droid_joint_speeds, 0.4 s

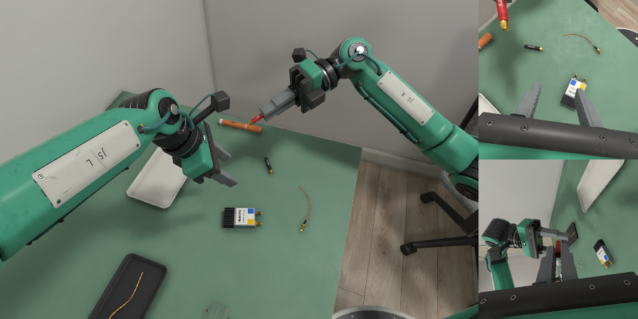R joints 48 -6 -37 77 -91 74 -153, 575 220 947, -26 93 -26, 22 -21 -95, 9. L joints -44 110 32 115 -54 54 -67, 490 325 898, 4 -51 -86, -100 -1 -4, 52. Torso joints 540. Camera 130 360 1392, 60 -10 -79, -22 -97 -4

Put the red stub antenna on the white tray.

[-0.02, -0.07, -0.02, -0.06, -0.01, -0.08, 0.08, 1.00, -0.02, -0.01, 0.27, -0.24, 0.46, -0.05, 0.12, 0.61, 0.001]
